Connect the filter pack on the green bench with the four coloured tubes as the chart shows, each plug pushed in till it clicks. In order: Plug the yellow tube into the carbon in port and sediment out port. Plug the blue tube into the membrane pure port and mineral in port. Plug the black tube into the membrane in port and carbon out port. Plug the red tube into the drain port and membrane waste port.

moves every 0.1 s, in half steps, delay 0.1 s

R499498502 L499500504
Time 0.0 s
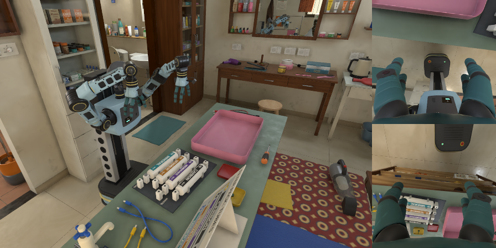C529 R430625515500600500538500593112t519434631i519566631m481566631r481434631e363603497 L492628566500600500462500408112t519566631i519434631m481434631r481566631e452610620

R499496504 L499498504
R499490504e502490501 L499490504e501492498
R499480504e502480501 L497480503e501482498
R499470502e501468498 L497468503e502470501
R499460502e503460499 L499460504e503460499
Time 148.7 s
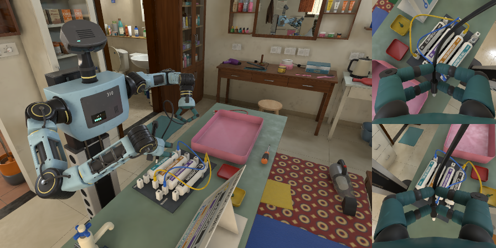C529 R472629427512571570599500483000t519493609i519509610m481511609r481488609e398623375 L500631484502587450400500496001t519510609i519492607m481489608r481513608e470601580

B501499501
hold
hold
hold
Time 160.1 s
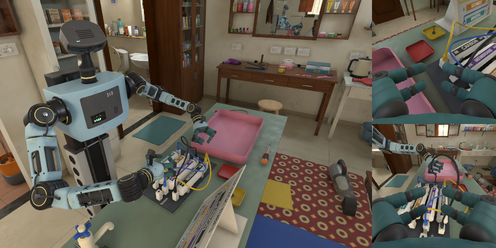C529 R479634422544523587589499455025t519480609i519520609m481520609r481480609e381641381 L528663489532560427409499459024t519520609i519480609m481480609r481520609e453624580

R481452527490508505500 L544496514541462522500
R481454527490508505500 L546496515540460525500
R481456527489508507500 L546496519541460528500
R481460527491508507500 L546498526538460529500
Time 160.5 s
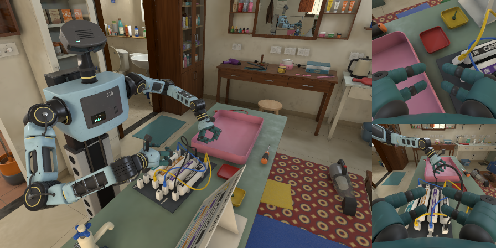C529 R477626427548531582586499450025t519480609i519520609m481520609r481480609e380639378 L536664491535580452420499440024t519520609i519480609m481480609r481520609e468614577

R483462528491508507500 L543498527537462531500
R484464526492510505500 L539498521534464534500
R485466524492510505500 L537498516532464535500
R483468522492510505500 L534500513531464537500
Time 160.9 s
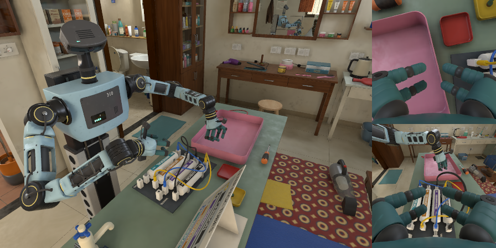C529 R474620432551537577583500445025t519480609i519520609m481520609r481480609e380636375 L544664497526594478437499423024t519520609i519480609m481480609r481520609e478619565

R486470520492508505500 L528500510526468538500
R487474517492508505500 L522500510523472536500
R489480513494506504500 L514502507519476530500
R490486509497506503500 L507502505513482522500
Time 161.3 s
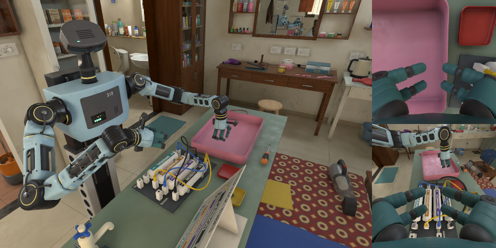C529 R473616435554543572580500440025t519480609i519520609m481520609r481480609e382633373 L549665499507600496452499412024t519520609i519480609m481480609r481520609e486621550

R493490506 L502502501510488514500
hold
hold
R498500499
